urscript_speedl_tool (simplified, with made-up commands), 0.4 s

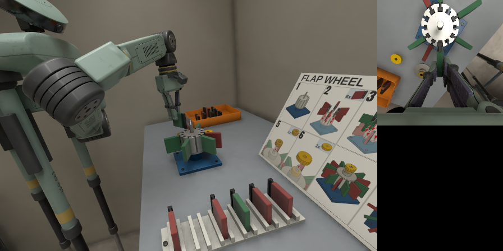R -75 178 641, 0 100 0, -74 0 -67, 11. Base. Camera 349, -5 34 94, 99 14 0

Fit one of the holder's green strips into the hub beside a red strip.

speedl(in_tool([-0.009, 0.001, 0.017, 0.00, 0.00, 0.00]), a=5)
rq_move(255)
set_base([0.000, 0.000, 0.000])
